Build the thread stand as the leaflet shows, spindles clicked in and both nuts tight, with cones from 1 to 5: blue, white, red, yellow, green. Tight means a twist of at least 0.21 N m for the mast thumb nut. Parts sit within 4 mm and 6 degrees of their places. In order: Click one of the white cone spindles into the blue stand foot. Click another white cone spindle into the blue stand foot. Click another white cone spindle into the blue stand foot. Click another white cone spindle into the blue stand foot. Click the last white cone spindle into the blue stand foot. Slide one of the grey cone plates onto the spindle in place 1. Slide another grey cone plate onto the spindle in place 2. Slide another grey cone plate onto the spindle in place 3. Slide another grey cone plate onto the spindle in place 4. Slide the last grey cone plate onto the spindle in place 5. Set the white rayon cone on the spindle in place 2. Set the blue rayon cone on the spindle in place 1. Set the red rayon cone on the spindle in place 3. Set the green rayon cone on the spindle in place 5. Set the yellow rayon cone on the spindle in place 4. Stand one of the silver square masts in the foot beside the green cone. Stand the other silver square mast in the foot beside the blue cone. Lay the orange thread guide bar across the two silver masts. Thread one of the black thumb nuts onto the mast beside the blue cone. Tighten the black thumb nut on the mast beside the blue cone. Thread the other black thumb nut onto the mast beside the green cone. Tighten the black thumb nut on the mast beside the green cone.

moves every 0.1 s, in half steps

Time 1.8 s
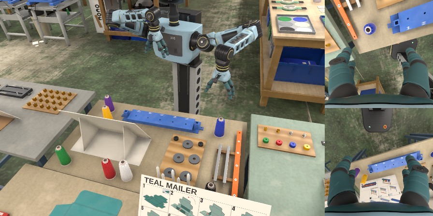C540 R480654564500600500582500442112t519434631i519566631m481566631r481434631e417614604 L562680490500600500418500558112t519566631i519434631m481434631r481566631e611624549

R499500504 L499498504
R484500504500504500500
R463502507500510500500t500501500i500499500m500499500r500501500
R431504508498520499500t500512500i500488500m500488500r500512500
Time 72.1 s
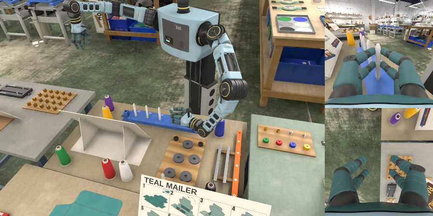C540 R369641577500600500471500404049t519467631i519533631m481533631r481467631e420607631 L501718497426501568568500574006t519509631i519487631m481487631r481509631e566646447

L504498501
L504500501
L504504501
L504510501501500498500
L502512501
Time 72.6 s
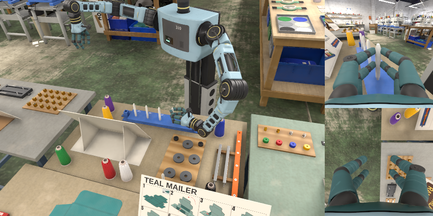C540 R369641577500600500471500404049t519467631i519533631m481533631r481467631e420607631 L501719497427501568568500573006t519509631i519487631m481487631r481509631e566646447

L502496501500500500500
hold
hold
L504498499
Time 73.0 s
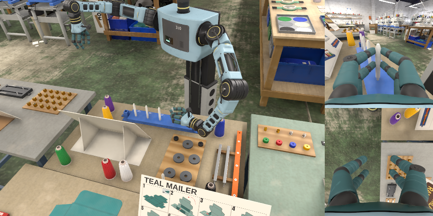C540 R369640577500600500471500404049t519467631i519533631m481533631r481467631e420607631 L501718497426501568568500574006t519509631i519487631m481487631r481509631e566646447

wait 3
L502502499501500498500
hold
hold
L504502499t500479489i500536476m500535475
hold
L506502500
hold
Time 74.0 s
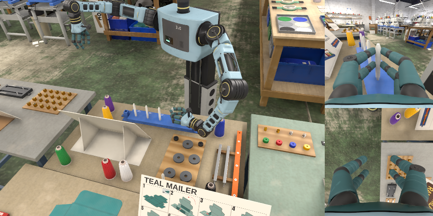C540 R369641577500600500471500404049t519467631i519533631m481533631r481467631e420607631 L501718497427501568568499573006t519509631i519487631m481487631r481509631e566646447

L504502501
hold
L502502501
hold
L502500499
hold
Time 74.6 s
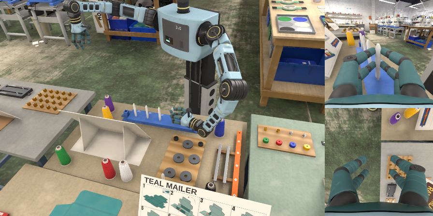C540 R369641577500600500471500404049t519467631i519533631m481533631r481467631e420607631 L501718497427501568568499573006t519509631i519487631m481487631r481509631e566646447

L502502499
L502506499
L504508499
L504512499
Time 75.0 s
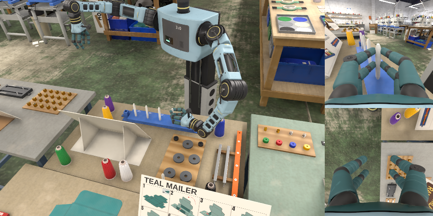C540 R369641577500600500471500404049t519467631i519533631m481533631r481467631e420607631 L501719497427501568568499573006t519509631i519487631m481487631r481509631e566647447

L504512501
L504514501
L504512499
hold
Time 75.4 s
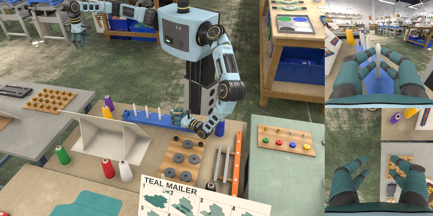C540 R369641577500600500471500404049t519467631i519533631m481533631r481467631e420607631 L501721497427501568568499573006t519509631i519487631m481487631r481509631e565649448

hold
L502500499
hold
hold
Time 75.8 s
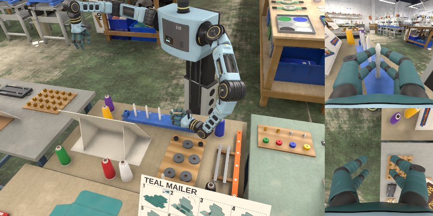C540 R369641577500600500471500404049t519467631i519533631m481533631r481467631e420607631 L501721497427501568568499573006t519509631i519487631m481487631r481509631e565649448

L504500499
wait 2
L504502499
L504506499
L504510499
L504514499
